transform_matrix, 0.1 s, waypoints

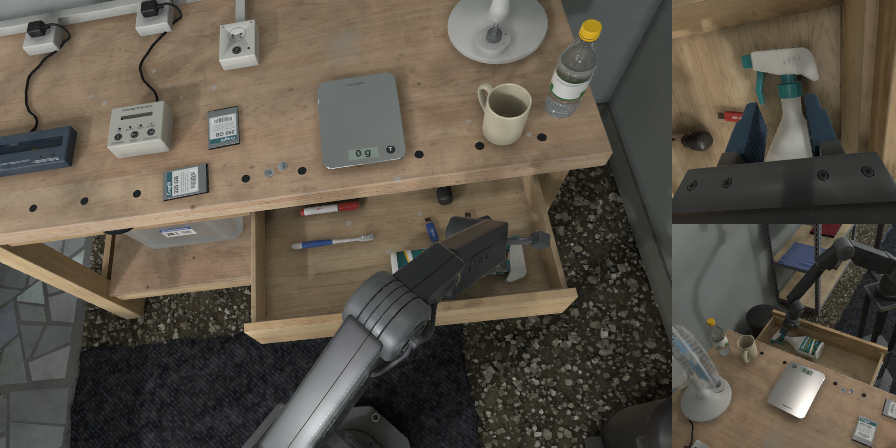R 551 -24 103, 35 -21 -91, -67 -74 -9, 41. Camera 182 -128 1068, 22 37 -90, 65 -75 -15
matrix: 0.656 -0.670 0.348 0.551 -0.641 -0.738 -0.211 -0.024 0.398 -0.085 -0.913 0.103; gripper: 0.041

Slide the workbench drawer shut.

matrix: 0.600 -0.595 0.535 0.517 -0.620 -0.768 -0.159 -0.042 0.506 -0.236 -0.830 0.155
